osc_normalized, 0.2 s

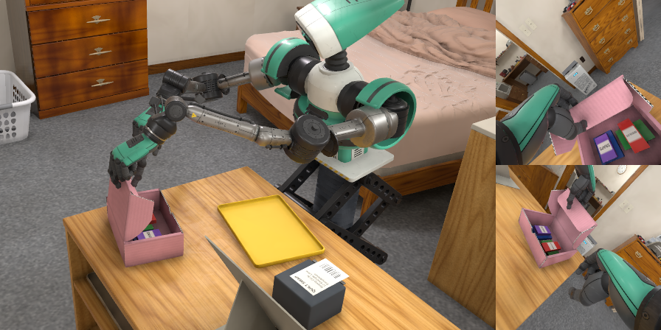R 596 -154 952, 17 7 -98, 90 39 18, 17, tips 15 24 124, 15 70 126, 7 43 74, -10 41 65, -22 39 59. L 753 38 1002, 6 -2 -100, -98 19 -6, 11, tips 15 -29 124, 15 -66 125, 6 -44 64, -10 -42 57, -22 -41 52. Base. Camera 1216 1119 1717, -53 -69 -49, -82 57 7

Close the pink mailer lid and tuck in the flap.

[0.000, 0.000, 0.000, 0.000, 0.000, 0.000, 0.64, 0.000, 0.000, 0.000, 0.000, 0.000, 0.000, 0.000, 0.000, 0.000, 0.000, 0.000, 0.000, 0.000, 0.000, 0.000, 0.000, 0.000, 0.000, 0.000, 0.000, 0.000, 1.00, 0.000, 0.000, 0.000, 0.000, 0.000, 0.000, 0.000, 0.000, 0.000, 0.000, 0.000, 0.000, 0.000, 0.000, 0.000, 0.000, 0.000, 0.000]
